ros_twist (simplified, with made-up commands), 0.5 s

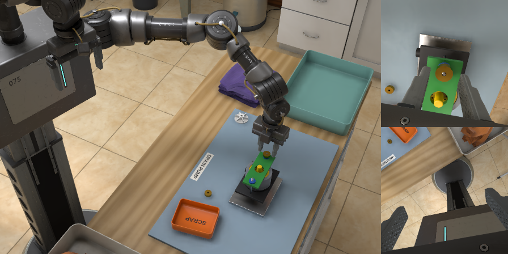R 314 38 1474, 0 0 -100, 0 -100 0, 110. L 574 529 1017, 0 0 -100, 97 24 0, 40. Base. Camera 1213 -418 2281, -51 47 -72, 69 73 -1

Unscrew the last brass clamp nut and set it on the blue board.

right_twist: {linear: {x: 0.000, y: 0.000, z: 0.000}, angular: {x: 0.00, y: 0.00, z: 0.00}}
right_gripper: {position: 0.110}
left_twist: {linear: {x: 0.001, y: 0.001, z: -0.028}, angular: {x: -0.02, y: 0.00, z: -0.04}}
left_gripper: {position: 0.000}
cmd_vel: {linear: {x: 0.000, y: 0.000}, angular: {z: 0.000}}
